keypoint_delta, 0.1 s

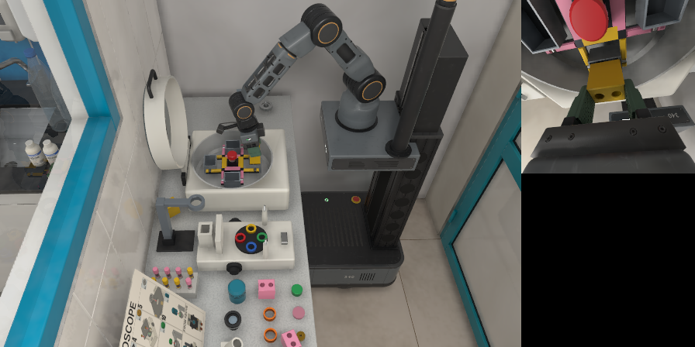R -24 1064 1069, 22 98 0, -2 0 100, 49. Base. Camera 1228, 0 75 67, 100 0 0

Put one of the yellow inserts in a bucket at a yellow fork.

R500511500500500510500500490 B500500500
